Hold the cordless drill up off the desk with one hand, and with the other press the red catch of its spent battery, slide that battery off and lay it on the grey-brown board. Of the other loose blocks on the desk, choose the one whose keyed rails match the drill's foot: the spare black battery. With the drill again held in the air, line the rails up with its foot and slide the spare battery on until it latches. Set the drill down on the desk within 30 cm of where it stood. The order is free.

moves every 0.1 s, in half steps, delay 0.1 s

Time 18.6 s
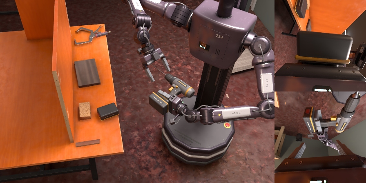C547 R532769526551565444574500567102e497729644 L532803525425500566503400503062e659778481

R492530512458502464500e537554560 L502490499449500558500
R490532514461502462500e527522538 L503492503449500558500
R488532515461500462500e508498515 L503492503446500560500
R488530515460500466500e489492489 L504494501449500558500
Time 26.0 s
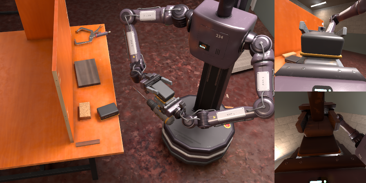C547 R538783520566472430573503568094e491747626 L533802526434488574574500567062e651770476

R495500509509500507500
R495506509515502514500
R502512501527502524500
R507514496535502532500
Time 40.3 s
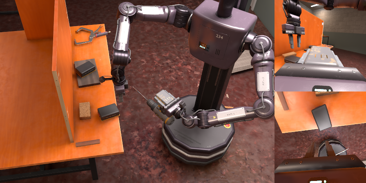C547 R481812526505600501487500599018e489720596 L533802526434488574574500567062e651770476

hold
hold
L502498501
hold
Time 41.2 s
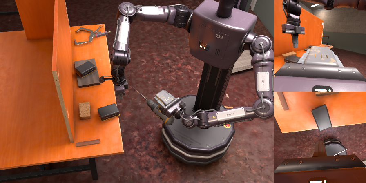C547 R479813526505600501485500599000e489721595 L533802526434488574574500567062e651770476

R451538505501478498540
R442544507501474498540
R444542507500476500540
R453534506498480499540 L504494501
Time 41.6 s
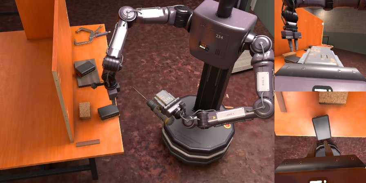C547 R467822527506600503468500595039e489725590 L533802526433488574574500567062e651770476

R467524506498484499540
R481514503500490500540
R492504500500496500527
hold
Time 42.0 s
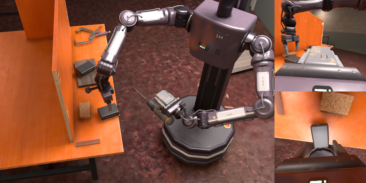C547 R461827528507600503460500592095e490727587 L533802526434488574574500567062e651770476

hold
hold
R507520504
R509544505
R509558505
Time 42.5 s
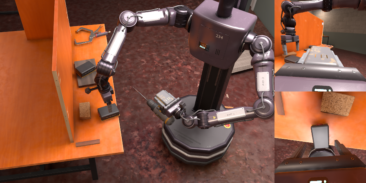C547 R462830528507600503460500592095e490730586 L533802526434488574574500567062e651770476

R508562502
R505560504
R506550502
R504532501
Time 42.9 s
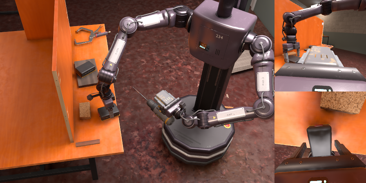C547 R463844528507600503461500592095e491737583 L533802526433488574574500567062e651770476

R502518501
R504506501
R503500503
hold
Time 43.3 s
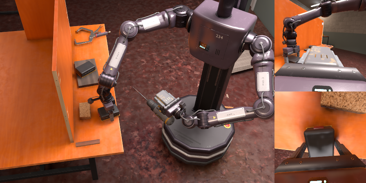C547 R463848528507600503461500592095e492739582 L533802526434488574574500567062e651770476

hold
R502496501499500502460
R504496501499500502460
R504496501500500500460
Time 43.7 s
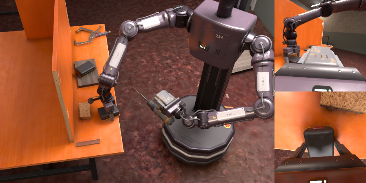C547 R463848528506600502461500592090e491739583 L533802526434488574574500567062e651770476

R502498501500500500460
R502498501500500500460
R502498501500500500490
R504494501500500500490
R504478501500500500490
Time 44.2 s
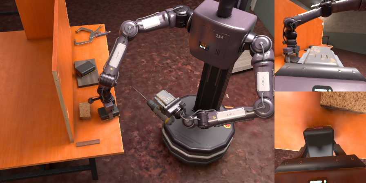C547 R463848528506600502461500592074e492739582 L533802526434488574574500567062e651770476

R506454500500502500500
R517432498499506502500e494460515
R530418498499512502500
R542414497502518501500
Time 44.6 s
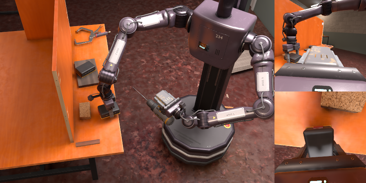C547 R465838528506600502464500593074e490731588 L533802526434488574574500567062e651770476

R552414493501522502500
R560414492499526502500
R562414492499528502500
R562412492499528502500e504460509
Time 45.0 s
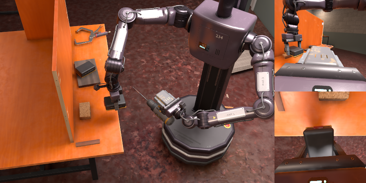C547 R476819526505600501481500598074e489724595 L533802526434488574574500567062e651770476

R563412490499526502500e510440501
R567418491500528500500e513438497
R571424490502530501500e515444490
R575436490501534502500e517452484
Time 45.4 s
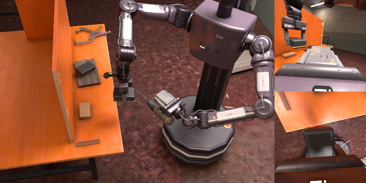C547 R490802524503600500503500600074e491711596 L533802526434488574574500567062e651770476

R584448488501538504500e518456478
R592462488501542502500e521462470
R597470487501544502500e523466463
R599476488501544502500e529464456
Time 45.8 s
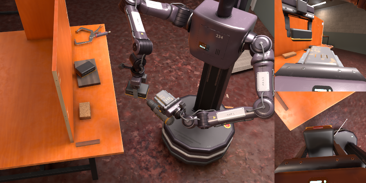C547 R509792522501600500532500595074e495702591 L533802526434488574574500567062e651770476

R599480486501544502500e532466453
R594490489501542502500e526482449
R584498490501538502500e520498450
R569508492502532501500e517504453
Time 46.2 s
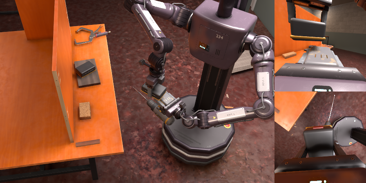C547 R529789519498600502561500579074e501697581 L533802526434488574574500567062e651770476

R555512494500526500500e519502460
R538510496499518502500e518494472
R523504498500510500500e517490482
R510500501500504500500
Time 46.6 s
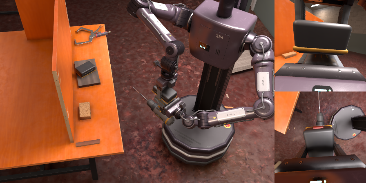C547 R540792517498600503574500568074e505696574 L533802526434488574574500567062e651770476

hold
R501496502
hold
hold
R502500501
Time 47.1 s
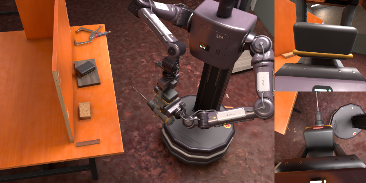C547 R541793517498600503574500567074e505696574 L533802525434488574574500567062e651770476

R504504499
R502510501
R501514502
R501518504
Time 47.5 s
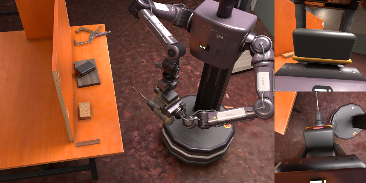C547 R541795517498600503574500567074e505697573 L533802525434488574574500567062e651770476

R501522504
R498524506
R498524506
R498520506501502502500
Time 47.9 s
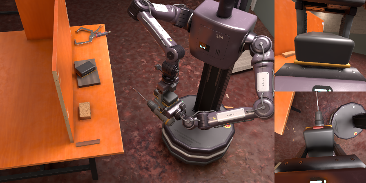C547 R541799517499600502574499567074e504699573 L533805525433488574574499567062e651771477

hold
hold
R498500506
R499486504
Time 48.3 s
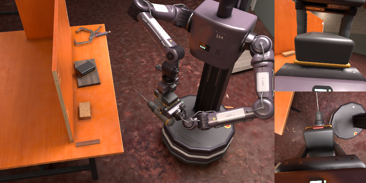C547 R541798517499600502574499567074e504699573 L533804525434488574574499567062e651771477

R499478502
R502478501
hold
R504490499
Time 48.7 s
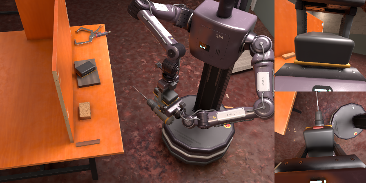C547 R541795517498600502574500567074e504698573 L533801525434487574575500567062e651770476

Re507492496
hold
hold
R501496502500500500500
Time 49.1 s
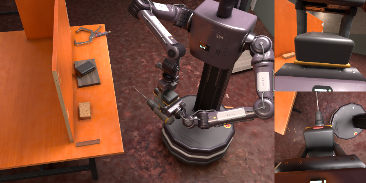C547 R541795517498600502574500567074e505697573 L533801525434487574575500567062e652770476

hold
hold
hold
R501496502500500500500
hold
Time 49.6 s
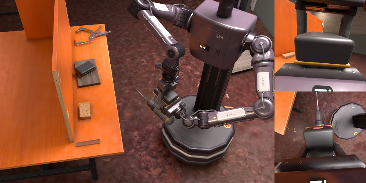C547 R541796517498600502574500567074e504698574 L533802525434488574574500567062e651770476

hold
hold
R501494502500500500528
R501496502
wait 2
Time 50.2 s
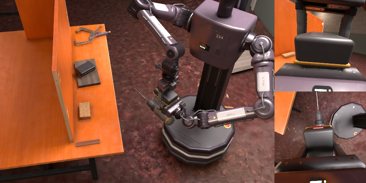C547 R541796517499600501574500567079e504698574 L533802526434489574574499567062e651770476

hold
hold
hold
R504482501502500501500
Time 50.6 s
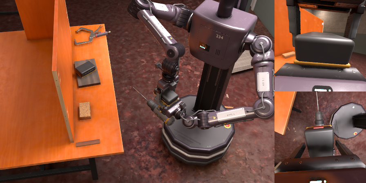C547 R541796517498600502574500567102e504698574 L533803526433488574574500567062e651770476

R504456501
R504438501 L501492502504500495500
R501430502499500498500e510466525 L501494502512500487500
R499426502495500495500e515454537 L501494502524500471500
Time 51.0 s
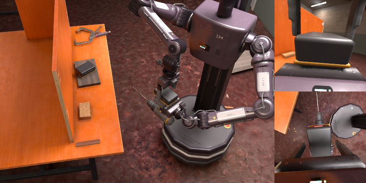C547 R541786517499600502574499567102e506692578 L533802525433489574574496567062e652771477

R498428506493500494500e508462546 L499494502537502456500
R500430506489500493500e496480546 L500492500546502446500
R500434506488500491500e489490549 L500496500552500440500
R498438506489500489500 L499496502557500435500
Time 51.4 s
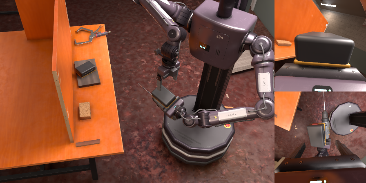C547 R540770517504600496574500567102e506686589 L533802525430491571565450557062e655773478

R498442506490500491500 L499496502560502433500
R501452504491500493500 L500496500558502433500
R501464504493500494500 L502496501558502431500
R501478502 L502496501560502432500
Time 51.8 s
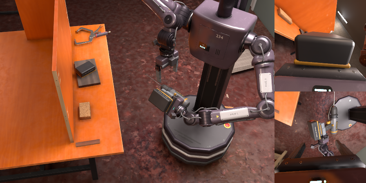C547 R540759518511599488574500567102e504686597 L532803525428496569527407523062e658777481

L501496502560502433500
R502498501 L501496502560502432500
L501496502560502432500
L501494502562502434500
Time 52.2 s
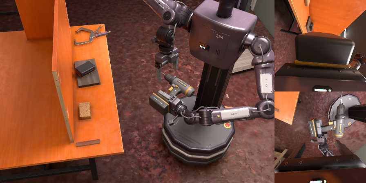C547 R539757518512599488574500567102e504686598 L533803525428501570477405478062e658780483

L503494503562502434500
R503500503 L504494501562502434500
R503504503 L501494502562502434500
R501514502 L501494502556502439500
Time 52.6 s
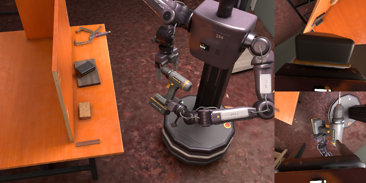C547 R539757518511599488574500567102e504686598 L533803525431503572438448442062e656783486

R501526502 L503494503550502447500
R502542501 L503494503538502461500
R504556501e489518489 L503494503524502473500
R503558503e489518487 L501492502512502487500
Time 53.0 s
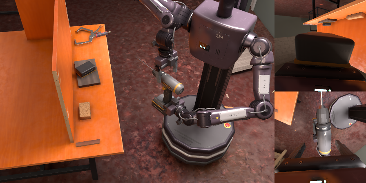C547 R539765518512599488574500567102e502689596 L533804526433503574426496433062e655786488

R503552503e485526486
R503540503e485526486
R502526501
R502512501
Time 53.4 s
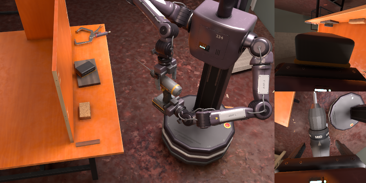C547 R539776518512599488574500567102e499694593 L533803526433502574426501433062e654786488

R503504503
hold
hold
R502498501500500500460
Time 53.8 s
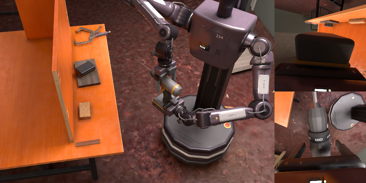C547 R539777518512599488574500567102e499694593 L533803526433502574426501433062e654786488

R502498501500500500460
R503498503500500500460
hold
R501498502500500500460
R502498501500500500460
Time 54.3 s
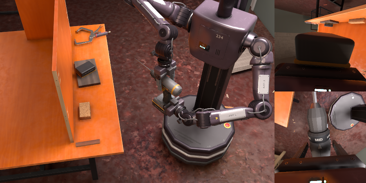C547 R540777518512599488574500567066e499694593 L533803526433502574426501433062e654786488

R502498501500500500460
R504498501499500502460
R503498503499500502460
R501498502498500499490
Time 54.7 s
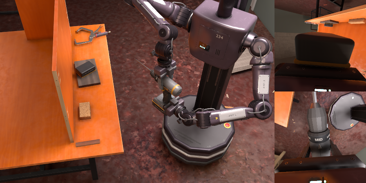C547 R540777518511599488574500567058e499694593 L533803526433502574426501433062e654786488

R501498502498500499490
R502498501500500500490
hold
hold
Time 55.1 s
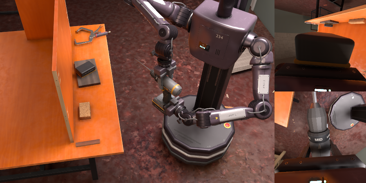C547 R539777518512599488574499567058e499694593 L533803526433503574426501433062e654786488

hold
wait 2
L502498501
hold
hold
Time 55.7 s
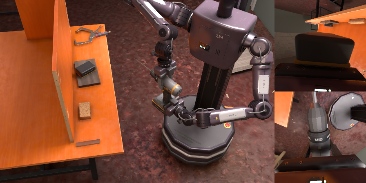C547 R539777518512599488574500567058e499694593 L533804526433503574426501433062e654786488

hold
L503496503500500500528
hold
hold
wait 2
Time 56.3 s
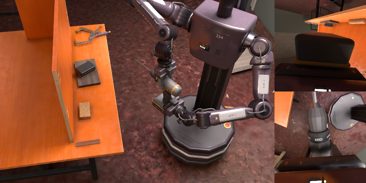C547 R539778518512599488574499567058e499694593 L533803526433502575425501433070e654786488

hold
hold
hold
R501488502 L504500499
R490488514 L517498484
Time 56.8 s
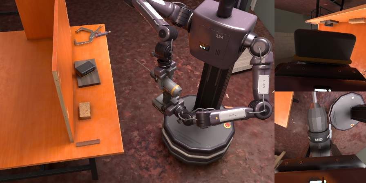C547 R539778518512599488574499567058e499695593 L533803526433502574426501433090e654786488

R476490529 L534494466
R457494534499504502500 L549492451
R444500530499506502500 L558494441
R430506512500510500500 L558496439
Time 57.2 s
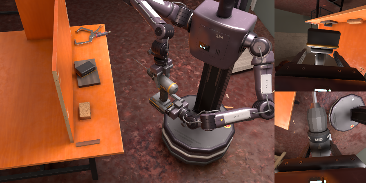C547 R532779524511599487575500566058e496698602 L541803517433503574426501433090e662782485

R421514495500514500500e492514514 L552496446
R414518481498516499500e496510501 L538496461
R414522474500518500500 L525498476
R413520470499520502500 L513498491
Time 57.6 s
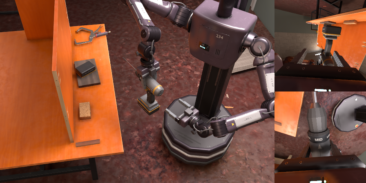C547 R514784521511598486582499557058e494701603 L550802506433503574426501433090e668778483

R411516469499520502500
R409508469498520499500
R408504471498522499500
R409498469499522502500
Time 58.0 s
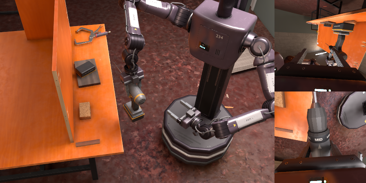C547 R493790515509598485590499544058e493705598 L551802505433503574426501433090e668777483

R410494467499522502500
R416500467498520501500
R424510473498518501500
R439522479499514502500
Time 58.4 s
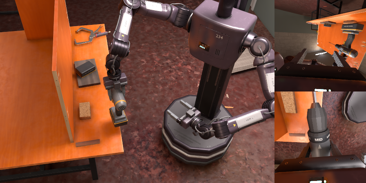C547 R473793507506598483596499529058e493708589 L551802505433503574426501433090e668777483

R453530483499508502500e504534454
R471534486500504500500e502542461
R486532492
R497524497
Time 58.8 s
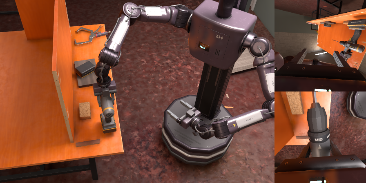C547 R462802504505598483597499523058e493716582 L551802505433503574426501433090e668778483

R502514501
R506504502
R506498502
R506500502
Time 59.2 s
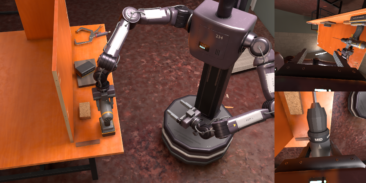C547 R462807504505598483597499523058e493718581 L551802506433503574426501433090e668778483

hold
hold
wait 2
L504498499
L505498497
